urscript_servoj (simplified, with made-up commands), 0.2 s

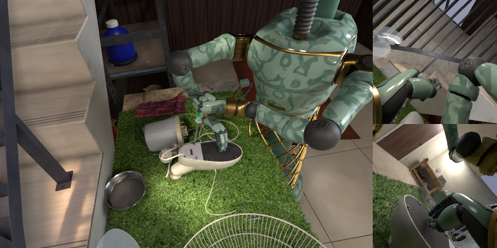R joints 102 18 -12 131 -71 83 -36, 287 -113 100, 36 36 -86, 37 79 48, 5, tips 13 32 104, 18 50 105, 4 50 105. L joints 81 -3 68 109 145 -59 -155, 291 -224 301, -16 -98 10, -99 15 -6, 0, tips 30 -57 88, 15 -31 52, 4 -31 50. Torso joints 477. Camera 730 144 740, -52 -48 -71, -60 79 -10
right: servoj([1.7849, 0.3137, -0.2128, 2.2897, -1.2382, 1.4478, -0.6370])
right: rq_move(240)
right: set_thumb([0.013, 0.032, 0.104])
right: set_index([0.018, 0.050, 0.105])
right: set_middle([0.004, 0.050, 0.105])
left: servoj([1.4110, -0.0566, 1.1946, 1.9045, 2.5386, -1.0215, -2.7137])
left: rq_move(255)
left: set_thumb([0.030, -0.057, 0.088])
left: set_index([0.015, -0.031, 0.052])
left: set_middle([0.004, -0.031, 0.050])
set_torso([0.477])

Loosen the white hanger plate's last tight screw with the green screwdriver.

right: servoj([1.7628, 0.3132, -0.2018, 2.2666, -1.2299, 1.4414, -0.6352])
right: rq_move(167)
right: set_thumb([0.014, 0.010, 0.106])
right: set_index([0.018, 0.049, 0.105])
left: servoj([1.4471, 0.0567, 1.2009, 1.8475, 2.2506, -0.6386, -2.4534])
left: set_thumb([0.028, -0.061, 0.085])
left: set_index([0.016, -0.034, 0.049])
left: set_middle([0.005, -0.034, 0.047])
